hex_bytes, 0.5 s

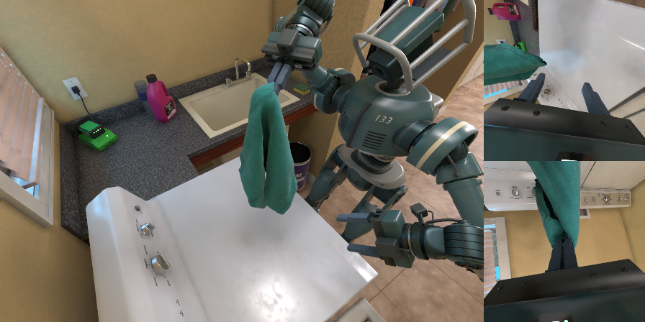R 43 234 420, -49 55 -67, 81 0 -59, 3. L 221 533 254, -66 61 43, 32 76 -57, 72. Base. Camera 1686, -5 71 70, 100 8 0

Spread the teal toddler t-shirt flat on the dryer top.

7DC8037E1800800800F307748008EB96578741461B800800800
